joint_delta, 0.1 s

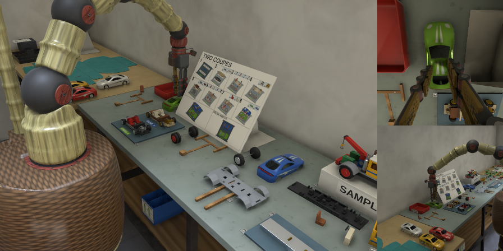R joints -27 36 28 61 0 55 -157, 674 325 78, 0 0 -100, 6 -100 0, 32. Torso joints 190. Base. Camera -147 -896 647, 52 72 -46, 81 -58 1

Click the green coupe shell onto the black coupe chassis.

R499500502501498495503528 B500500500
